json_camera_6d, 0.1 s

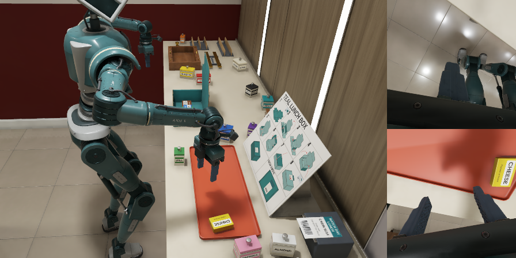R 45 143 1081, -4 83 56, 53 49 -69, 68. L -256 -360 1787, -1 83 56, 40 52 -76, 0. Base. Camera 1678, 2 -83 -56
{"right": {"position": [0.045, 0.143, 1.081], "rotation": [0.846, -0.267, 0.462, 0.532, 0.491, -0.690], "gripper": 0.068}, "left": {"position": [-0.256, -0.360, 1.787], "rotation": [0.917, -0.215, 0.336, 0.398, 0.518, -0.757], "gripper": 0.000}, "base": [0.000, 0.000, 0.000]}

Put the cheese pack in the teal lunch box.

{"right": {"position": [0.060, 0.179, 1.031], "rotation": [0.909, -0.196, 0.367, 0.414, 0.518, -0.748], "gripper": 0.068}, "left": {"position": [-0.256, -0.361, 1.787], "rotation": [0.917, -0.214, 0.336, 0.399, 0.518, -0.757], "gripper": 0.000}, "base": [0.000, 0.000, 0.000]}
